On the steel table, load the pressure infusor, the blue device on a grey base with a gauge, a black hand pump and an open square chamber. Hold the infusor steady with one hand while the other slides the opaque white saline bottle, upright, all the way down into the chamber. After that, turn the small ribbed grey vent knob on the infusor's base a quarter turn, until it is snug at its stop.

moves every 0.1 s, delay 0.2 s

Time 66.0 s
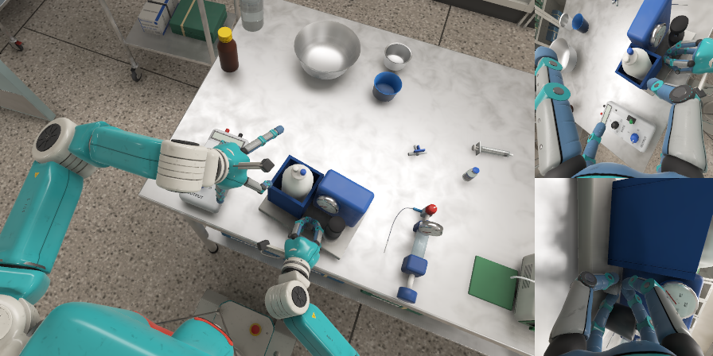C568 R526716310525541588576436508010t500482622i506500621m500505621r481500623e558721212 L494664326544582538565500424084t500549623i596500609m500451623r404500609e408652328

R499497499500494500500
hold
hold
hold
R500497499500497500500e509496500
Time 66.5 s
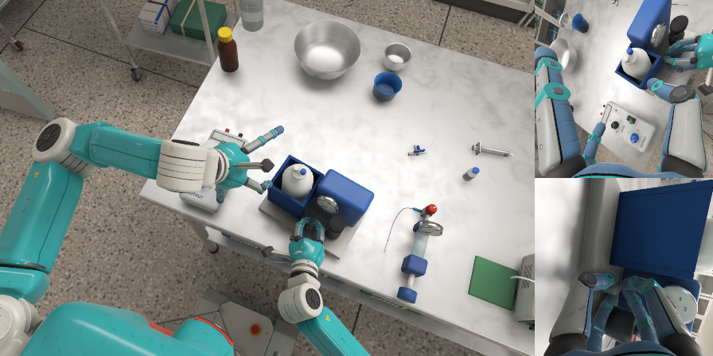C568 R526716310516541590575436516010t500482622i506500621m500505621r481500623e562719210 L494664326544582538565500424084t500549623i596500609m500451623r404500609e408652328

R500498499500494500500e515493498
R501498499501493500500
R500497499500494500500
R500497499500496500500
Rt500514492i479500485m500480485r524501486
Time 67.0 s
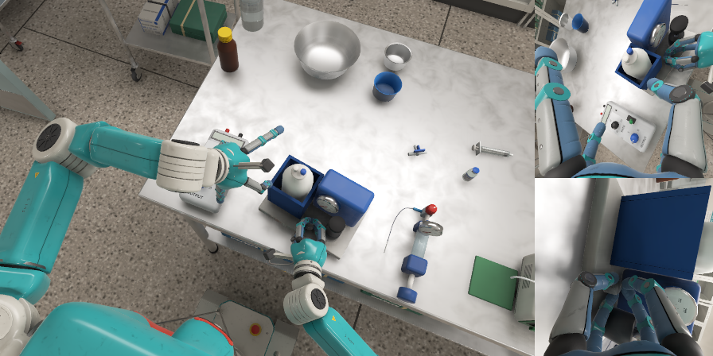C568 R526716310509541591574436521010t500482622i506500621m500505621r481500623e568716210 L494664326544582538565500424084t500549623i596500609m500451623r404500609e409652328

Rt500517490i476500481m500476481r527501482
Rt500520488i473500477m500473477r531501479
Rt500506496i487500493m500488493r517500491
R499497498t500485500i503500502m500505503r491500500
Rt500485499r492500499
Rt500486498r493500498
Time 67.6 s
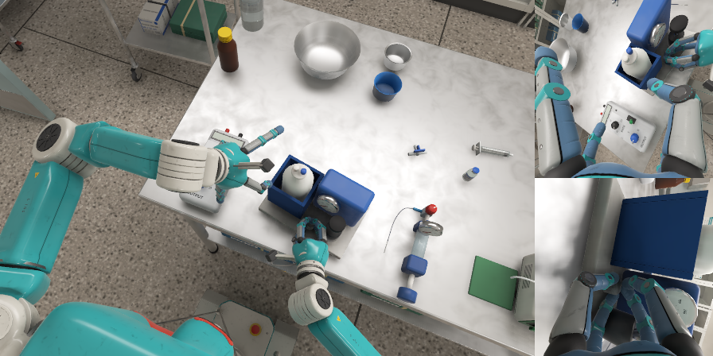C568 R526716310507541591573436523013t500479622i507500622m500505622r481500622e568716209 L494664326544582538565500424084t500549623i596500609m500451623r404500609e409652328

Rt500497500r491500499
Rt500505501r490500501
Rt500508502r491500503
Rt500506501r497500503
Rr505500502
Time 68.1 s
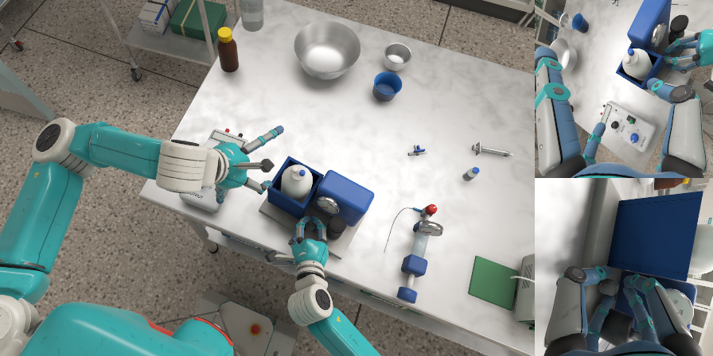C568 R526716309507541591573436523023t500472622i509500624m500508623r469500622e568716209 L494664326544582538565500424084t500549623i596500609m500451623r404500609e408652328

Rr507500502
Rr510500501
Rr504500499
hold
R499498499r499500498
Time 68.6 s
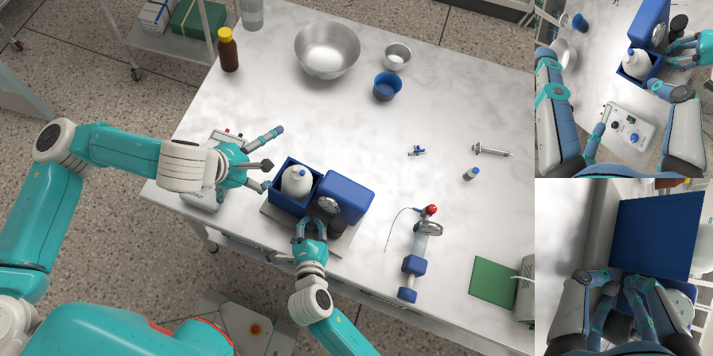C568 R526716309507541591573436523021t500474623i509500624m500508623r474500624e568716209 L494664326544582538565500424084t500549623i596500609m500451623r404500609e409652328

R499498495500501500500r498500497
R498498489500503500500
R497497484500505500500r500500499
R497495480501506500500r500500501
R495490477501508500500t500499501
R493484475500509499500e482510497
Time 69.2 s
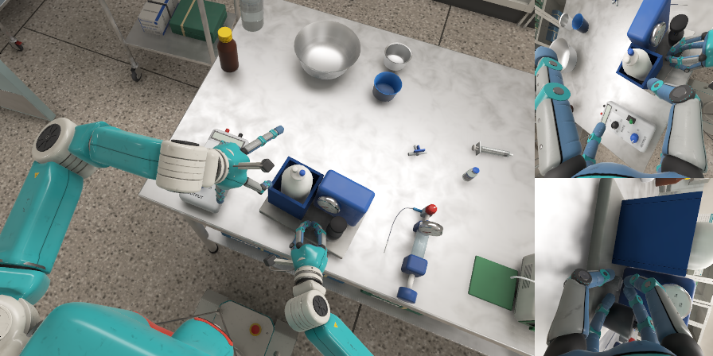C568 R525715304512541591574436519021t500474623i509500624m500508623r473500621e565719205 L494664326544582538565500424084t500549623i596500609m500451623r404500609e409652328

R491479475500510499500r501500501e480509504
R491477476500510500500
R493480481500508500500
R494485486500506500500
R497492492500504500500
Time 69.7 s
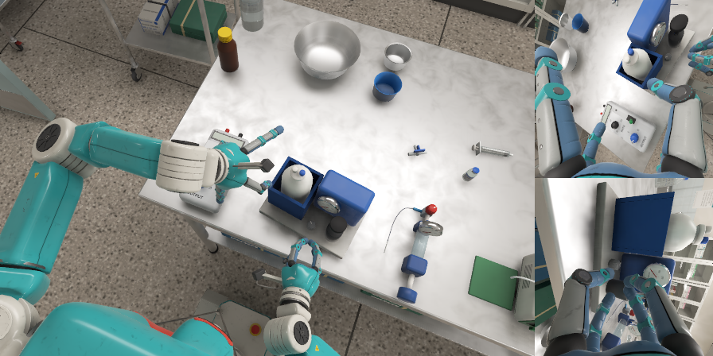C568 R522706292527540588576435507022t500473624i509500624m500508623r473500623e554724206 L494664326544582538565500424084t500549623i596500609m500451623r404500609e409652328

R499496497
hold
hold
hold
hold
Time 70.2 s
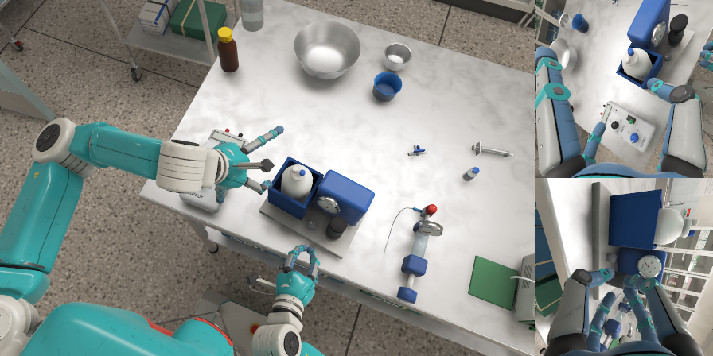C568 R521703289531541586576435503022t500473624i509500624m500508623r474500623e551725207 L494664326544582538565500424084t500549623i596500609m500451623r404500609e409652328

R500500500
hold
hold
hold
hold
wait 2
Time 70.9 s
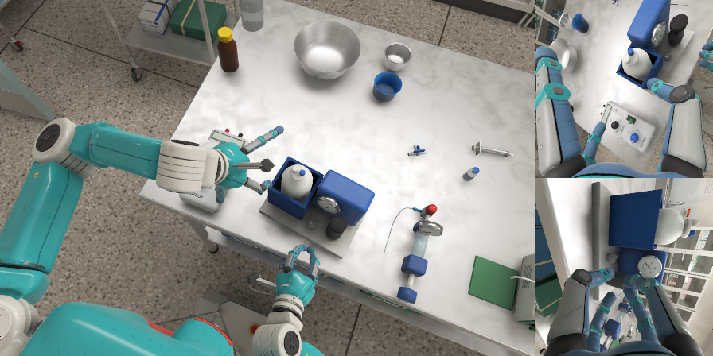C568 R522704289531541586576435503022t500473624i509500624m500508623r474500623e551725207 L494664326544582538565500424084t500549623i596500609m500451623r404500609e409652328

hold
hold
hold
hold
hold
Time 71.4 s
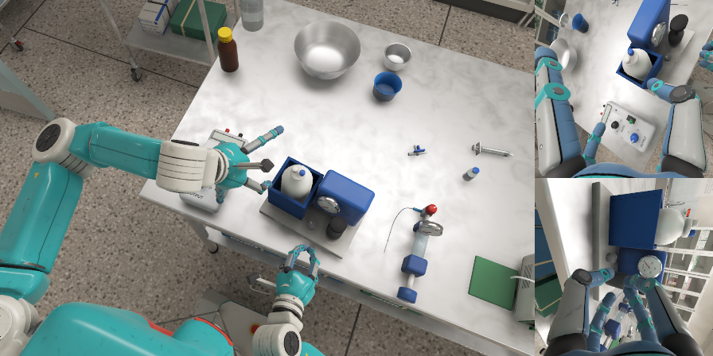C568 R522704289531541586576435503022t500473624i509500624m500508623r474500623e551725207 L494664326544582538565500424084t500549623i596500609m500451623r404500609e409652328

done
